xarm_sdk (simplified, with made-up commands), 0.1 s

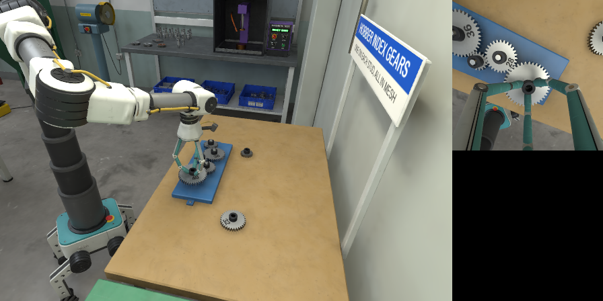R 393 -456 79, 0 0 -100, -74 -67 0, 21, tips 0 -16 199, 16 9 200, -14 8 199. Base. Camera 80 -1185 694, 44 71 -56, 86 -51 3
arm.set_servo_cartesian([393.2, -456.0, 78.5, -179.8, -0.1, -48.1])
arm.set_gripper_position(101)
arm.move_thumb(0.0, -15.7, 199.0)
arm.move_index(16.3, 9.2, 199.8)
arm.move_middle(-13.8, 8.3, 199.2)
base.move(0.0, 0.0, 0.0)

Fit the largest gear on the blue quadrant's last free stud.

arm.set_servo_cartesian([393.1, -454.0, 80.6, -183.0, -2.6, -49.9])
arm.set_gripper_position(89)
arm.move_thumb(0.0, 9.6, 189.9)
arm.move_index(-16.6, -11.3, 183.0)
arm.move_middle(15.4, -8.7, 185.2)
base.move(-0.1, -0.1, 0.0)
